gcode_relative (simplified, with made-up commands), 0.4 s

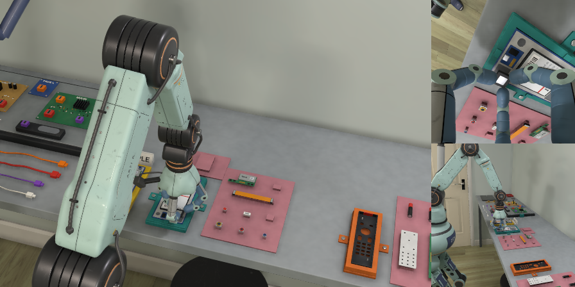R 392 96 883, 0 0 -100, 95 30 0, 20, tips 0 -18 132, 16 9 133, -16 9 133. Base. Camera -501 -532 1989, 66 40 -63, 54 -84 4

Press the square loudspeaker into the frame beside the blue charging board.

G91 G1 X-1.2 Y0.7 Z-6.2 A0.1 B-0.5 C0.5 S4.9
